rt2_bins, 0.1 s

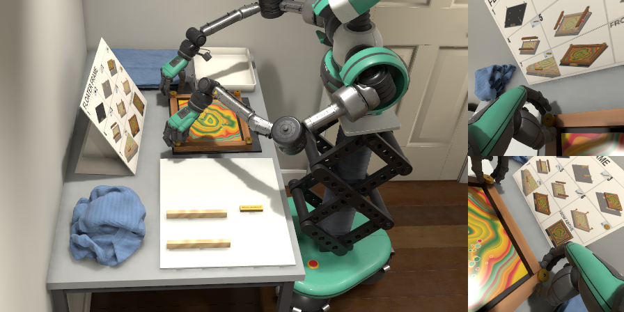R 613 -246 48, -1 0 -100, 87 49 -1, 31, tips 15 24 124, 24 70 126, 7 70 125, -9 40 66, -21 39 60. L 616 47 48, 1 -2 -100, -91 -42 0, 31, tips 15 -24 124, 24 -70 125, 6 -70 125, -10 -40 66, -21 -39 60. Base. Camera 716 1655 1300, -14 -76 -63, -99 13 7

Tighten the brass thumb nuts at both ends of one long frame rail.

0 128 128 128 128 129 159 188 128 130 128 128 126 128 128 126 128 128 128 128 128 128 128 128 128 128 128 128 159 186 128 126 128 128 130 128 128 130 128 128 128 128 128 128 128 128 128 128
